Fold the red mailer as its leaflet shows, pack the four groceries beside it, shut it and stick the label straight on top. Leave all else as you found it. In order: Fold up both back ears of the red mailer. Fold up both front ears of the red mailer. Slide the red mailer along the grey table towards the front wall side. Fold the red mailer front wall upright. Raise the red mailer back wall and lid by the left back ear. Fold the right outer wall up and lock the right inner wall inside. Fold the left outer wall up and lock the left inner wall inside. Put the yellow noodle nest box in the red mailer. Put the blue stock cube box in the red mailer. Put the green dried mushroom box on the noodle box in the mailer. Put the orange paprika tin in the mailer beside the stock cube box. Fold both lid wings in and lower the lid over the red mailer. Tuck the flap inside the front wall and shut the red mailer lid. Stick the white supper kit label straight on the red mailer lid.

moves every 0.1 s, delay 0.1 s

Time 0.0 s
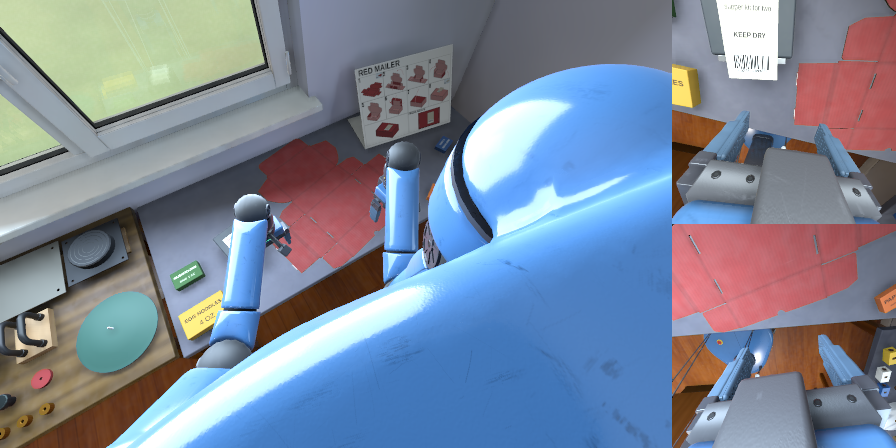C562 R540685357500600500580500560094e537652282 L454697329500600500580500560094e452643249 E463562

hold
B500498500
B499494501
B499489503
B498483504
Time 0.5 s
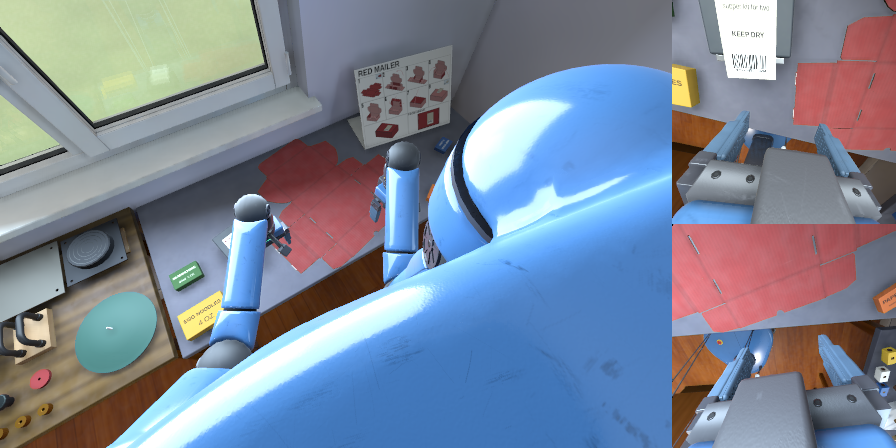C562 R540685358500600500580500560094e538652282 L454697329500600500580500560094e452643249 E463562

B497477505
B497471506
B497466508
B496462509
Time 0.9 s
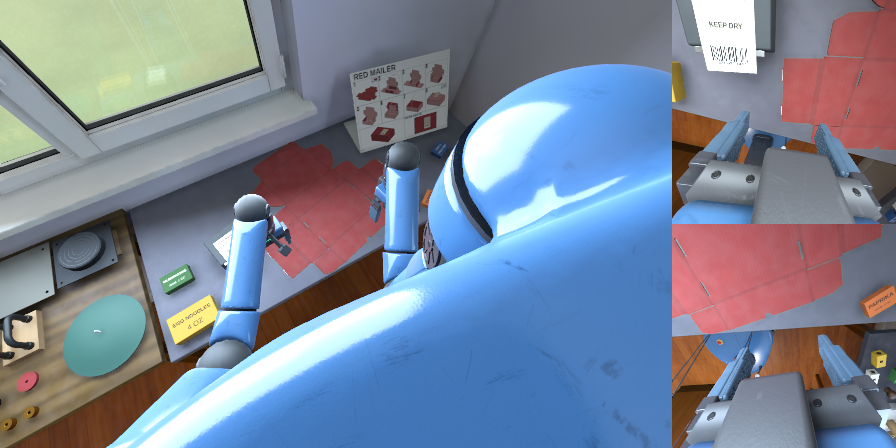C562 R540685358500600500580500560094e538652282 L454696329500600500580500560094e452643250 E463562

B495459509
B495456510
B495453511
B495451511
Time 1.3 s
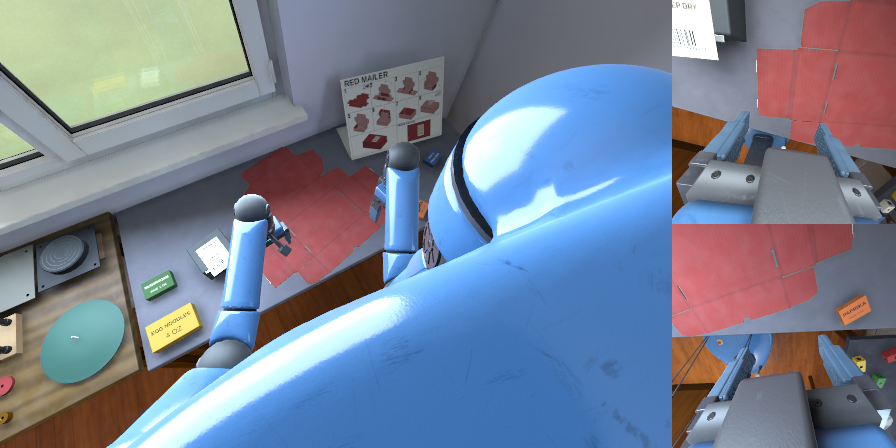C562 R540685357500600500580500560094e538652282 L454697329500600500580500560094e452643250 E463562

B495449511
B494448511
B494448512
B495448512
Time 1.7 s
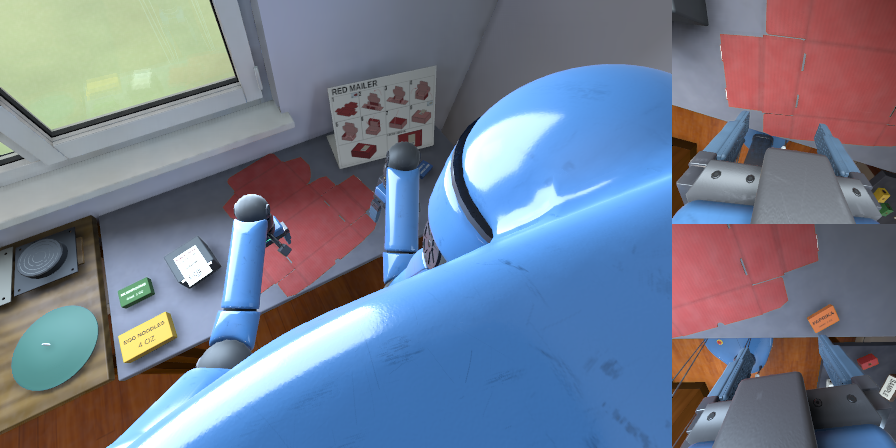C563 R540685357500600500580500560094e535652280 L454697329500600500580500560094e449643248 E463562

B495449512
B495451511
B495453510
B495455510
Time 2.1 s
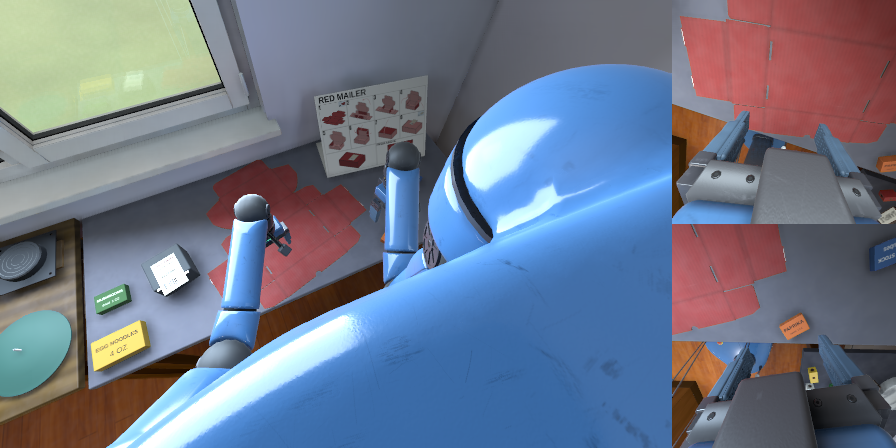C562 R540685357500600500580500560094e537652281 L454697329500600500580500560094e451643249 E463562

B495459509
B496463508
R499499499 B497468507
B497473507
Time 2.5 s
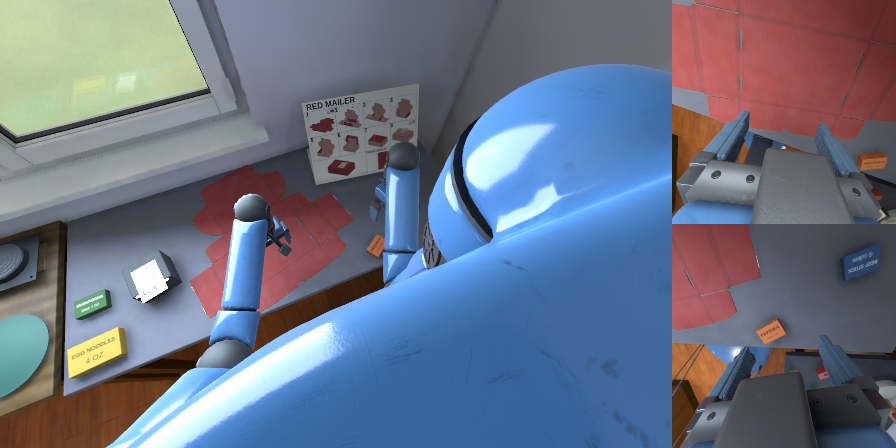C563 R540685357500600500580500560094e536652281 L453697329500600500580500560094e451643249 E463562

B497478505
B498483504
B499488503
B499494501
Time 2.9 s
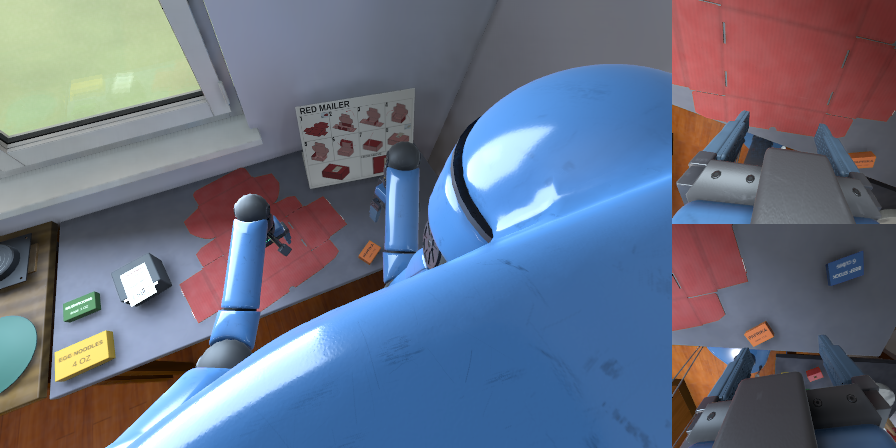C563 R540685357500600500580500560094e536652281 L453697329500600500580500560094e451643249 E463562

hold
hold
hold
hold
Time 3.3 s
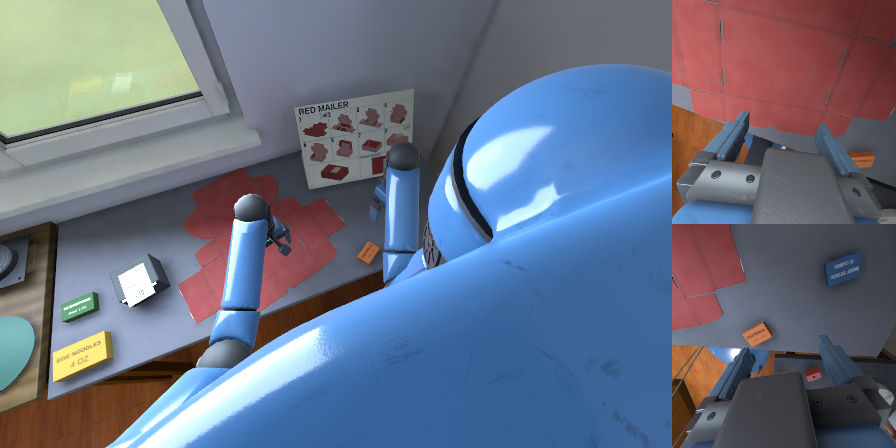C562 R540685357500600500580500560094e538652282 L454697329500600500580500560094e452643250 E463562

hold
hold
R500503500 L500503500
R500509500e500509500 L500510500e500509500
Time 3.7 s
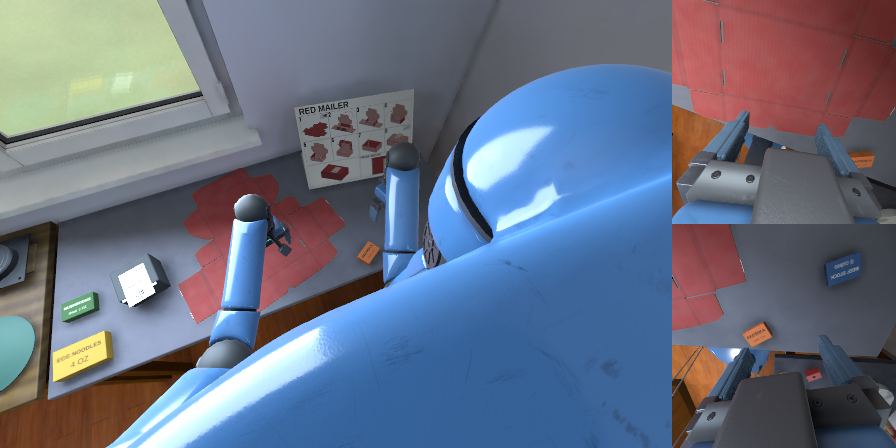C563 R540686357500600500580500560094e537652281 L454697329500600500580500560094e451643249 E463562

R500517499e500518500 L500517499e500518500
R500522499e500522500 L500521499e500522500
R500522500e500521500 L500521500e500521500
R500518500e500520501 L500518500e500520500
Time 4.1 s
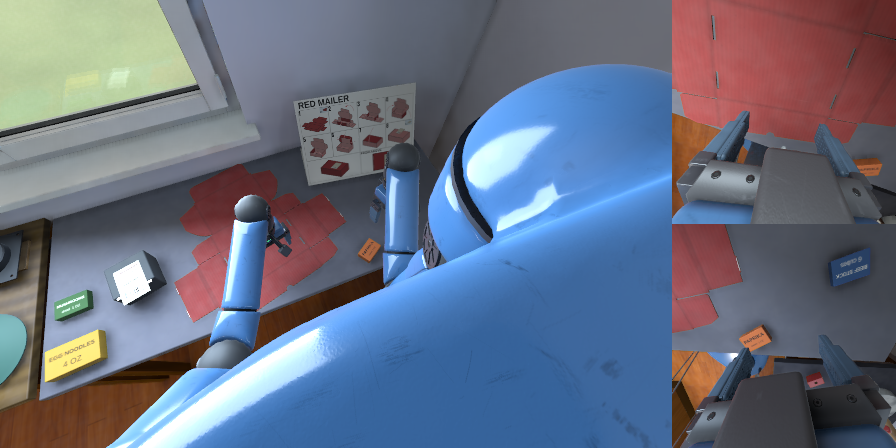C562 R540686357500600500580500560094e537652281 L454698329500600500580500560094e452643249 E463562

R500509500e500514501 L500510500e500514501
R500502500
hold
hold
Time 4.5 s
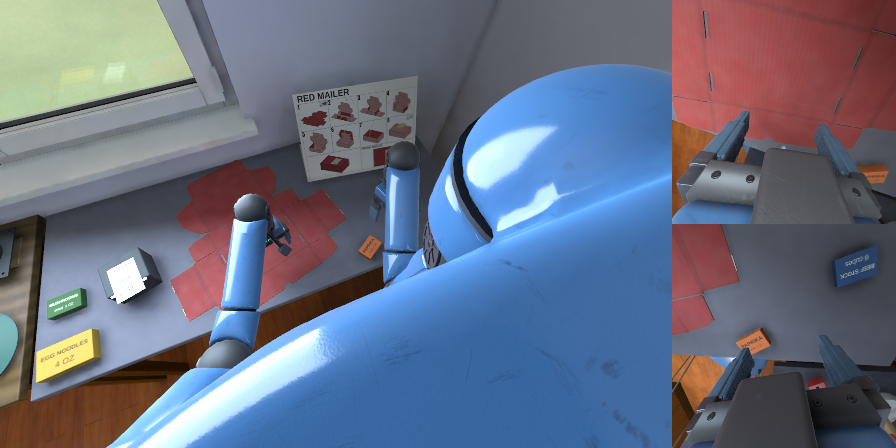C562 R540685357500600500580500560094e537652282 L454696329500600500580500560094e452643249 E463562

hold
E503500
E521498
L500500500 E551496
E583493
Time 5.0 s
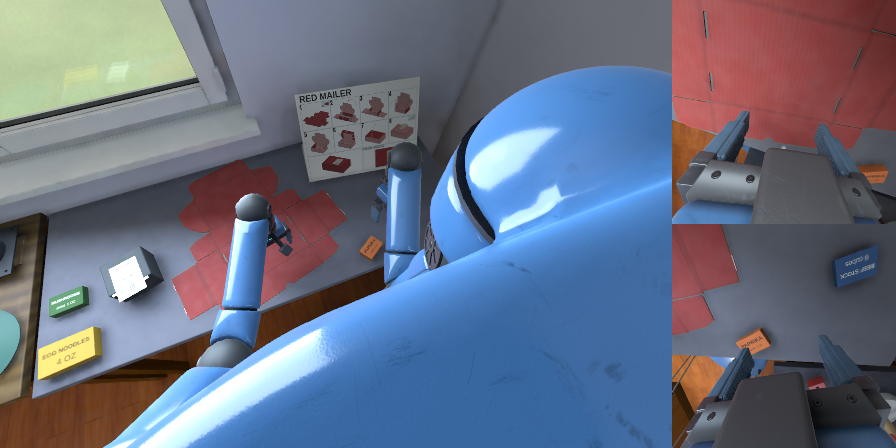C562 R546685355500600500583500556094e539652280 L458697331500600500583500556094e452643251 E466562

E604491
E605491
E586493
E553495
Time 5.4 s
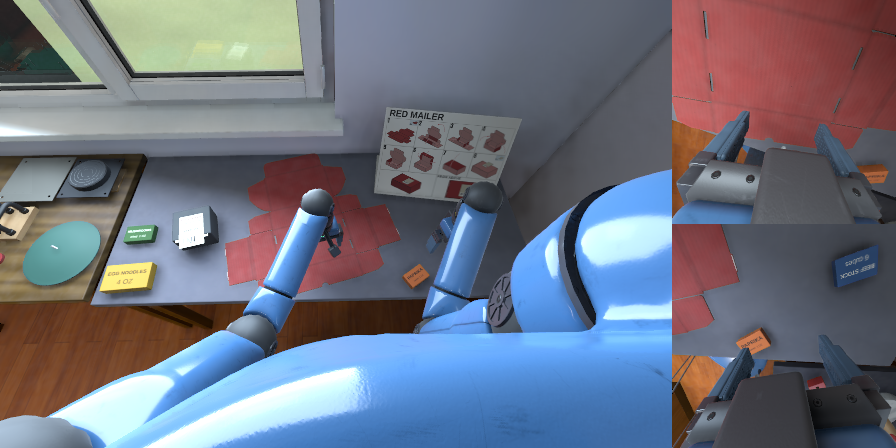C560 R587686331500600500597500522094e554652262 L497697339500600500597500522094e463644267 E487560

hold
hold
hold
hold
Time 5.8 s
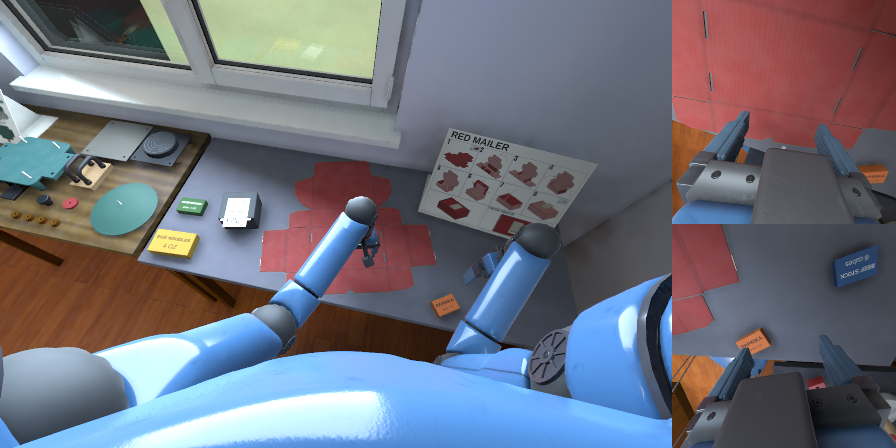C559 R603686313500600500600500504094e559653252 L516698338500600500600500504094e470644273 E498559

hold
hold
R493503510500500500460 L489501506500500500460
R486506522500500500460 L476503513500500500460
R481509532500499500460 L465504520500501500460
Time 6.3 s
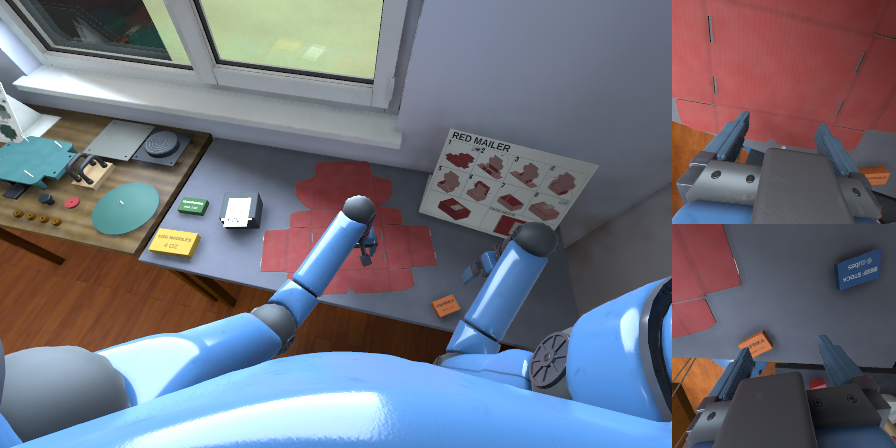C559 R601687318500600500600500504094e559653254 L511698341500600500600500504094e468644274 E498559

R477511539 L459505524
R475512541 L456506525
R475512541501500500460 L456505525500500500460
R475511541501499500460 L456505525500501500460
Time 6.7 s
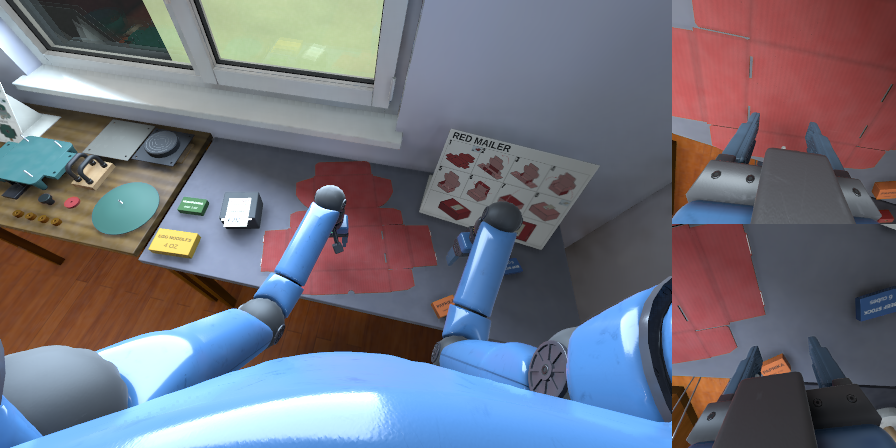C559 R591693335500600500600500505053e561651262 L493701352501600500600499503053e462644278 E498559

R476511541500499500460 L456505525500501501460
R476512541500499501462 L457505525501501501462
R475512541 L457505526
R475511541501500500500 L456507525500500500500
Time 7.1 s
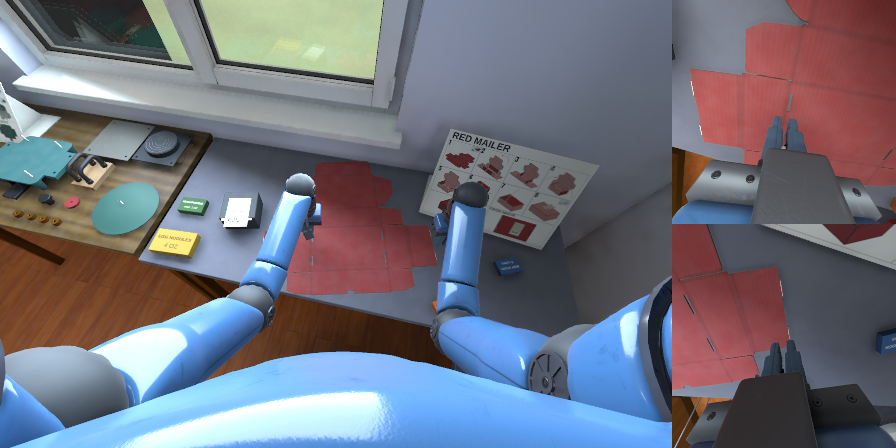C559 R581697351500600499600500506002e562649272 L476703361500600500600500502002e458642283 E498559

R476511541 L458508526
R476513541501499500500 L463514528500501500500
R477515540 L470520528
R481519538 L483522522
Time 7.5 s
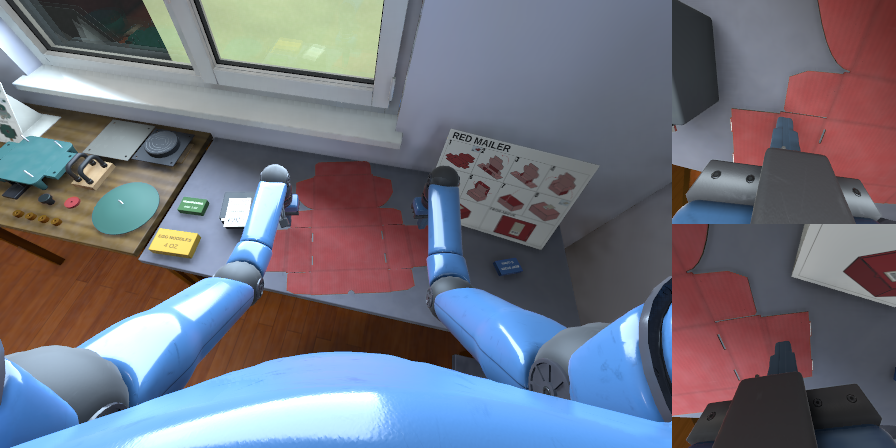C559 R569704371501600499600500507000e560640292 L457709375501600499600499501000e451634297 E498559

R486523536 L495521516
R492524527 L501517508
R497521517 L502512502
R500517507 L501507499
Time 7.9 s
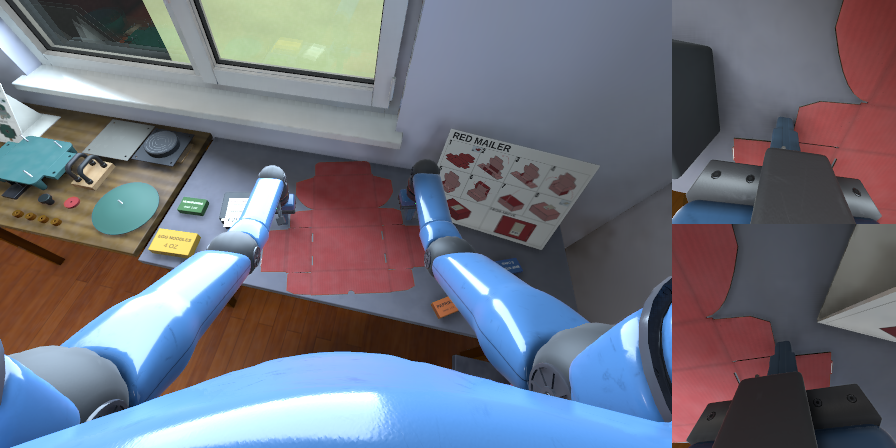C560 R565713382500600499600500507000e559631304 L456717379500600499600500501000e451627305 E498559

R500512502
R500508501
hold
hold
